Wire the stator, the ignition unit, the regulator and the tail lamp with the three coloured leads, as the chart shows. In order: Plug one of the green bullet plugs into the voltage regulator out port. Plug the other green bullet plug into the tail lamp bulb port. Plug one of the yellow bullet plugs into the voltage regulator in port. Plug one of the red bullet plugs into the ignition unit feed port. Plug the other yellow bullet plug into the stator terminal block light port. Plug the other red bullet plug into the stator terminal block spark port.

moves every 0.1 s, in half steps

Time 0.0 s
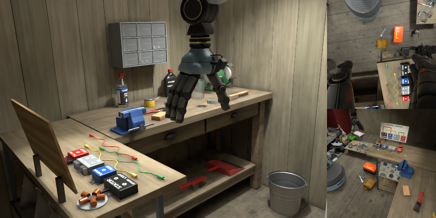C515 R524555455500600500412500453152t500408676i530590678m500590678r470590678e599413406

hold
B500500497
B500500488
B500500476
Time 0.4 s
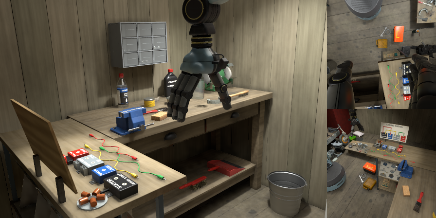C515 R527555459500600500411500455152t500408676i530590678m500590678r470590678e600413407

R502500503 B500500464
R502500503 B500500453
R504500502 B500500444
R504500502 B500500438
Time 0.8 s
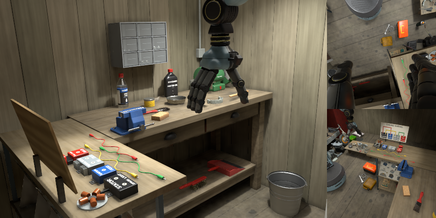C515 R545556480500600500405500469152t500408676i530590678m500590678r470590678e609413416

B500500433
B500500429
B500500427
B500500428
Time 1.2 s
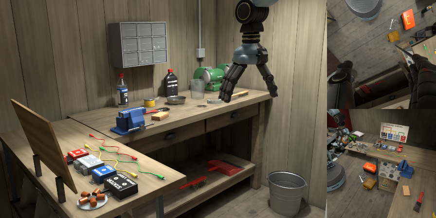C515 R577556504500600500400500490152t500408676i530590678m500590678r470590678e625413428

B500500432
B500500438
B500500445
B500500453
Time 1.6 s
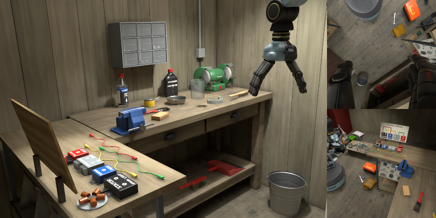C515 R607556519500600500400500508152t500408676i530590678m500590678r470590678e641413436

B500500463
R498498499 B500500475
B500500488
R494500498 B502500497
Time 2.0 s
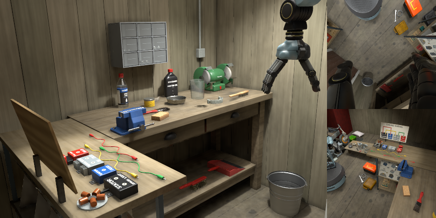C515 R618555523499600500401499515152t500408676i530590678m500590678r470590678e649413438

B509500500
B518500500
B527500500
B535500500
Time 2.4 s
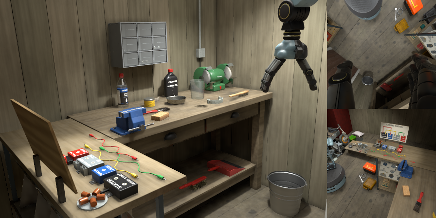C515 R619555532500600500401500515152t500408676i530590678m500590678r470590678e650413445

B542500500
B549500500
B555500500
B560500499
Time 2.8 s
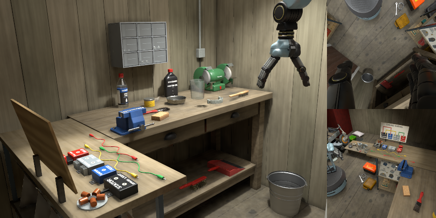C515 R622556554500600500401500515152t500408676i530590678m500590678r470590678e653413466

B565500499
B568500499
B569500499
B569500499
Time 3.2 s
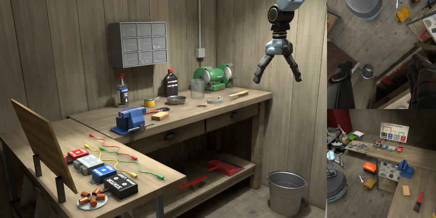C515 R627556583500600500401500515152t500408676i530590678m500590678r470590678e657413495

B569500499
B567500499
B564500499
B560500499
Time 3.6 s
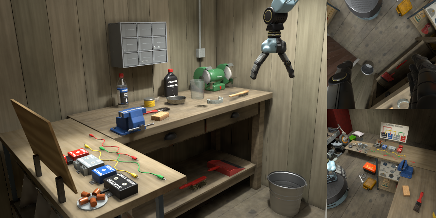C515 R632556612500600500401500515152t500408676i530590678m500590678r470590678e662413524

R501498498 B554500499
B548500499
B541500499
B534500499
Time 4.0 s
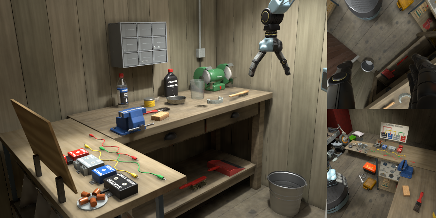C515 R636556632500600500401500516152t500408676i530590678m500590678r470590678e666413545

B525500500
B516500500
B508500500
B504500503
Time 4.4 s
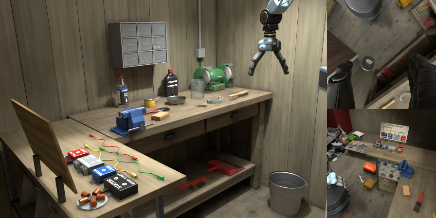C515 R637556638500600500401500516152t500408676i530590678m500590678r470590678e667413553

B505500508
B510500515
B515500522
B519500529
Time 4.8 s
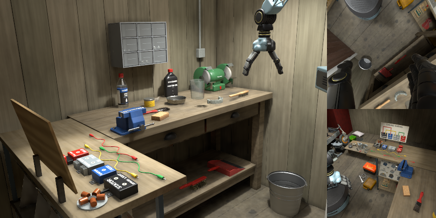C515 R629556640500600500401500511152t500408676i530590678m500590678r470590678e664413556

R498500499 B524501536
B529501542
B533501546
B536502552
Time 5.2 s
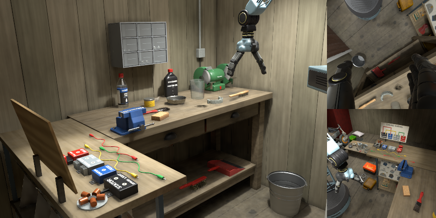C515 R607556643500600500400500497152t500408676i530590678m500590678r470590678e654413564

R498500499 B540502558
B544502561
B546503566
B549503571
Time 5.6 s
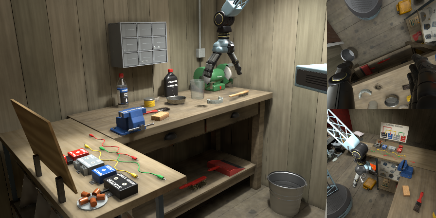C515 R574556643500600499403499478152t500408676i530590678m500590678r470590678e636413574

B551503572
B552504574
R500500500 B554504577
B555504577
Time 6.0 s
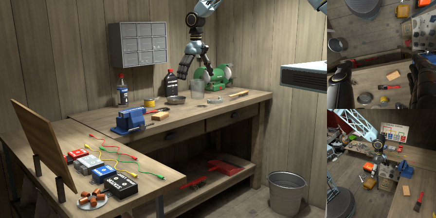C515 R536555634500600500410500456152t500408676i530590678m500590678r470590678e613413581

B555504578
B555504578
B555504577
B554504577
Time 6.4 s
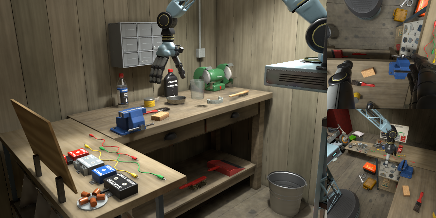C515 R501555616500600500423500436152t500408676i530590678m500590678r470590678e588413584

B553504575
B552504572
B549504569
B546504566
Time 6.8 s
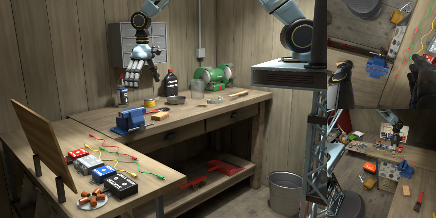C515 R472556593500600500439500420152t500408676i530590678m500590678r470590678e564413580

B544503561
B541503556
R500500504 B537503552
B534502546
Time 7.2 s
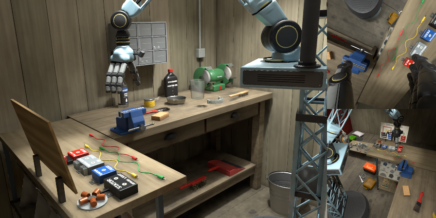C515 R454556570500600500454500411152t500408676i530590678m500590678r470590678e546413573

B530502540
B525502536
R502500500 B520501528
R502498500 B516501521
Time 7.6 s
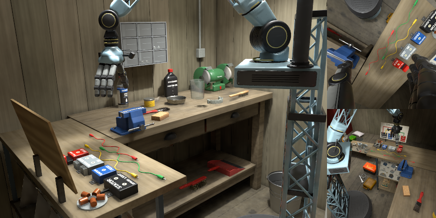C515 R445556556500600500463500407152t500408676i530590678m500590678r470590678e535413568

R501498504 B512501516
R501500504 B507501510
R502500502
hold
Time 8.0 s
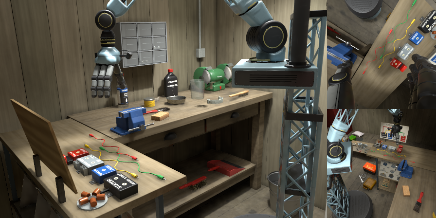C515 R443556554500600500465500406152t500408676i530590678m500590678r470590678e532413567

hold
hold
hold
hold
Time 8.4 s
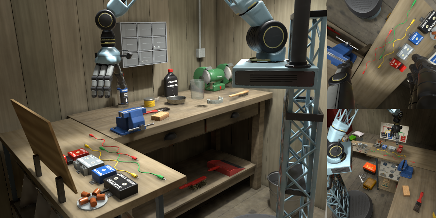C515 R443556553500600500465500406152t500408676i530590678m500590678r470590678e532413566

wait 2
B500500500
Ri500504499r500504499
Ri500514494r500514494
Ri500522488r500524486
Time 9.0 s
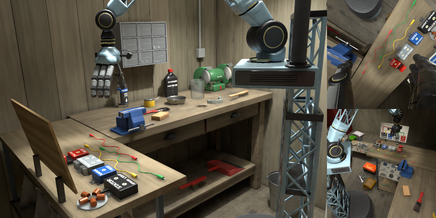C515 R443556553500600500466500406152t500408676i530596676m500590678r470596676e532413566

Ri500520488r500520488
Ri500516489r500516489
Ri500513490r500513490
Ri500510492
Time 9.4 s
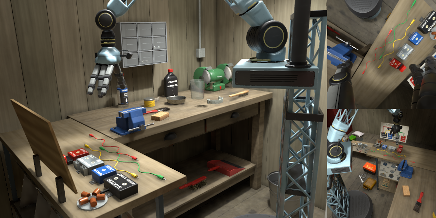C515 R443556553500600500465500406152t500407676i530619662m500590678r470619662e532413566

hold
Rt500501500r500502498
R502502498500504500500t500504500m500496500
R505506493500510500500t500507500m500493500
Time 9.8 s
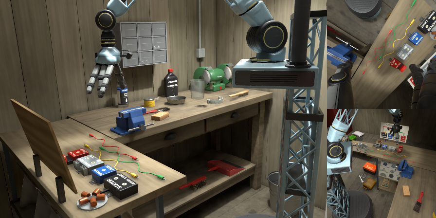C515 R443556553500600500464500407152t500409676i530624657m500589678r470624657e532413566

R511512486502522502500t500509500m500490500
R516520481501532504500t500510500m500490500
R522526472501544504500t500510499m500490499
R527532466501556504500t500508499m500490499
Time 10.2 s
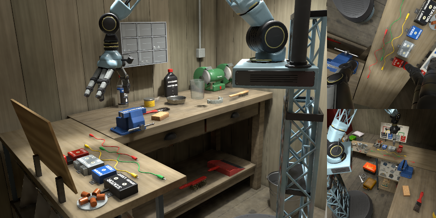C515 R446560549498600500443499418131t500421676i530624657m500575678r470625657e533413560

R528538461503562505500t500506500m500490500
R531540457503566505500t500506500m500490500
R533540457504568503500t500507500m500489500
R533540457506568503500t500508500m500489500
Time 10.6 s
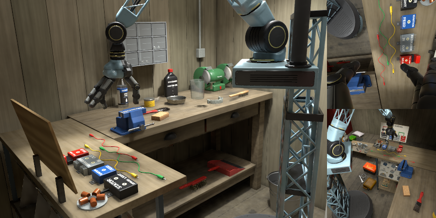C515 R453569540497600504410499456110t500429676i530624657m500562678r470625657e535415546

R531540457506566503500t500508500m500489500e511524412
R531542457506566503500t500508500m500489500
R531542457506566501500t500509500m500489497
R531540457506566501500t500509500m500488492
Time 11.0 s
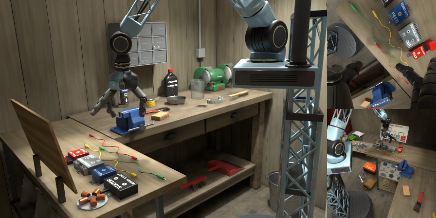C515 R460578531499600510400498506088t500437676i530624657m500549677r470625657e537422528

R531540457506568501500t500509500m500489487
R531540457506568499500t500509500m500490486
R530542459504566499500t500509499m500491490
R530542459504566499500t500509495m500490495
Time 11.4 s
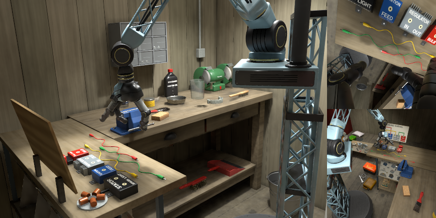C515 R467587522505599513417497555063t500448676i530624657m500534661r470625657e539430513

R530540459505568497500t500510490m500490499e507548440
R528540459505568497500t500511486m500495500e504548446
R530542461503566496500t500510486m500495500e500546455
R530542461501566496500t500510491
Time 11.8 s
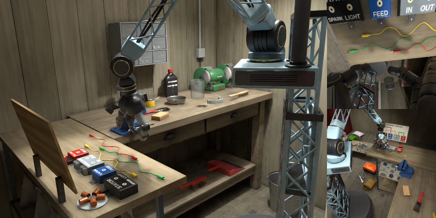C515 R473596513514598512455496589039t500462662i530624657m500525660r470625657e540441501

R530542461501566494500t500508496
R530540461501568494500t500507499
R530542461501568496500t500506500
R530540461499566496500t500506501
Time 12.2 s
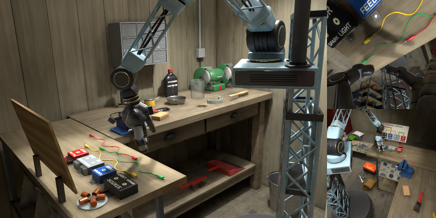C515 R480605504522598504506495600028t500471657i530624657m500523660r470625657e539449495

R532540461497566493500t500503499i500499500m500496498r500499501e495528485
R529540463497566495500t500499500i500500499m500499500r500501500
R527542466499560496500t500501500m500501500
R524540472497552495500i500505496
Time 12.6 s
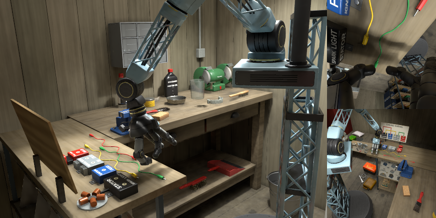C515 R487614495525597491552494585025t500473658i530620661m500521660r470625656e539455491

R518536479496540497500t500502500i500505496
R515528485498530500500
R510520490498518500500
R505514495
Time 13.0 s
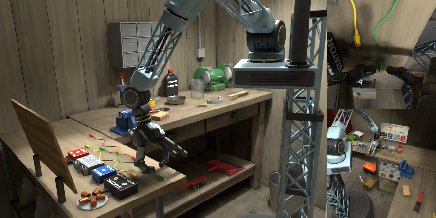C515 R490621491523596485571494570025t500475658i530624657m500523660r470624657e537458491

R500508500
R500502500500500500500
hold
hold
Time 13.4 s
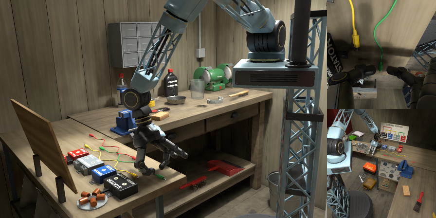C515 R490622491523596484572494570025t500475658i530625657m500523660r470624657e536458491

hold
hold
R504504499500502500500
R507506497
R507508497500502500500
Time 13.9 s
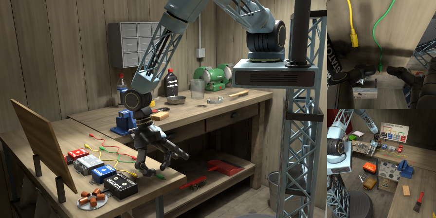C515 R491623490523596484572494569025t500475658i530625657m500523660r470624657e536459491

R505508497e503506494
R502508498e503508493
R502508498
R500510500
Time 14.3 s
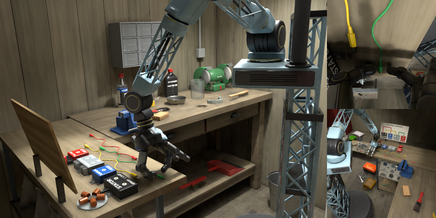C515 R492625490523596484573494569025t500475658i530625657m500523660r470624657e537460490

R500510500
R500510500
R500510500
R500510502
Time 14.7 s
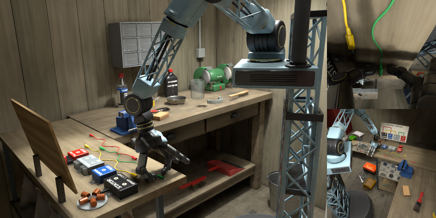C515 R491627490523596484573494569024t500475657i530625657m500523660r470624657e536462490

R500498502
R502498502t500500501
hold
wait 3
R502500498t500501500m500499500
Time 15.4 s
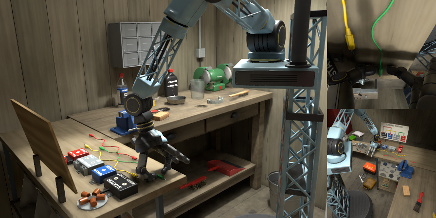C515 R491627490523596484573494569024t500475658i530625657m500523660r470624657e535462490

R504502499t500505500m500495500
R504502499
Rm500495500
Rt500503500m500495500
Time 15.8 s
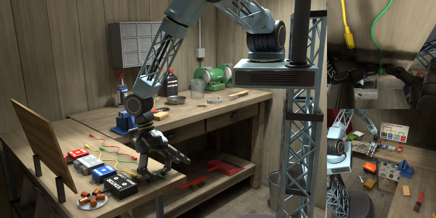C515 R492627490523596484573494569015t500480657i530625657m500518660r470624657e536462490

Rm500495500
Rt500503500m500495500
Rt500503500m500495500
Rt500504500m500495500
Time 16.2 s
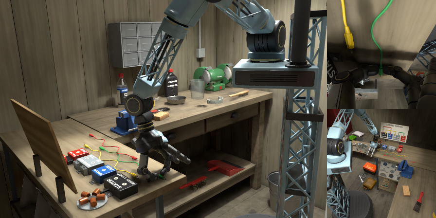C515 R492627490523596484573494569007t500482657i530625657m500513660r470624657e536462490

Rt500501499m500496497r500500499
Rt500501499i500498502m500496497r500498501
Rt500503499i500497502m500494497r500498501
Ri500497503m500495498r500501500
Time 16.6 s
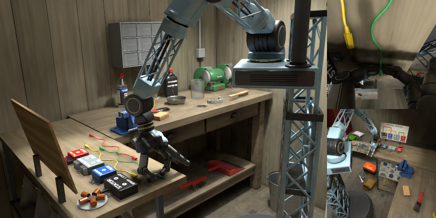C515 R492627490523596484573494569006t500482657i530623659m500511659r470618663e536462490

Ri500497502
Ri500496503
Rr500499501
hold
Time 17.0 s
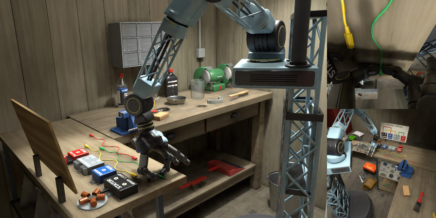C515 R492627490523596484573494569005t500483657i530618662m500511660r470621660e536462490

hold
R500496500r500501499
R500488502
R495478505502496502500
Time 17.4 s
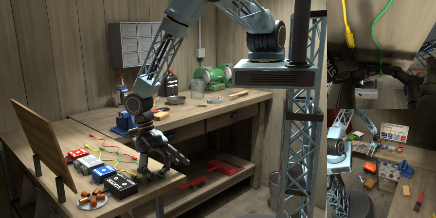C515 R492626490523596484573494569005t500483658i530618662m500511660r470619662e536461490

R486472510503490505500t500504498i500498502m500494497r500501499
R472466519508480510500i500496503m500493497r500500499
R458464529511470516500t500505498i500494505r500499501
R443466540514460523500t500505497i500494504m500492496r500499500e530486483
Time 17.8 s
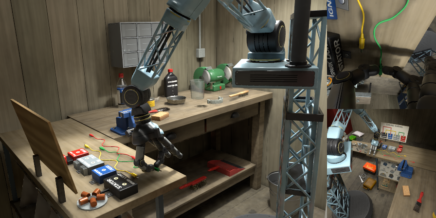C515 R486619494517598492562496578005t500483658i530615665m500511660r470615665e540456489

R429470552519452530500t500506497m500491495r500501499e530488483
R420474558519450538500t500507497i500498501m500490495e522482494
R417476562516452542500t500507496i500498501m500489494r500496503
R428478556513464539500i500499501m500488494r500496503
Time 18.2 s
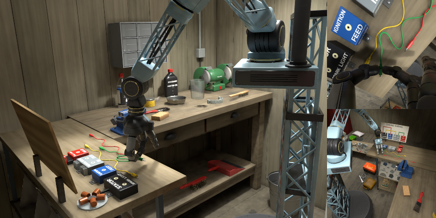C515 R469613506492600505531497595004t500483658i530610668m500511660r470615665e543452489

R442482546509476536500t500508495m500487493r500497502
R449486541508480534500
R454488538507484530500t500509495m500486492r500499500
R463490532504490523500m500485492r500498501
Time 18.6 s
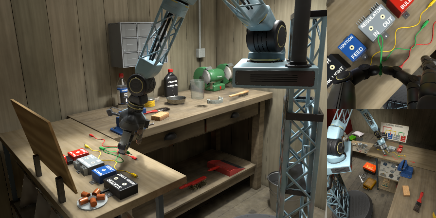C515 R456610515468594508515497599004t500483658i530609669m500511660r470611667e535444502

R473492525503494519500
R475492522503496517500t500510494m500484490r500498501
R474492519501496516500
R472492519501496516500t500511493i500499500m500483489r500497502e460492570
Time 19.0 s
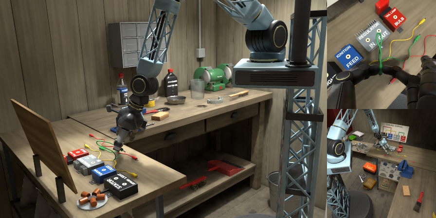C515 R450608520455589508511497599004t500483658i530609669m500511661r470609669e525439520

R474492521501496518500e470500551
R468492527502496523500t500512493i500498501m500481488r500498502e474506540
R448488537502496535500t500513492i500497502r500498501e473520523
R433486544501496547500m500480487r500498501e474540497
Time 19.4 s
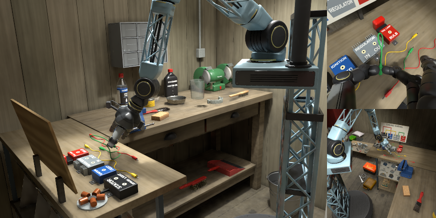C515 R441606526439579508509497600004t500483658i530607670m500511661r470607670e519441527

R431488532502496555500e482564454
R435490510501496559500t500514491i500498501m500478485r500498501e485588430
R441494489503498562500
R448502476503500560500t500515491i500497501m500477485r500497501
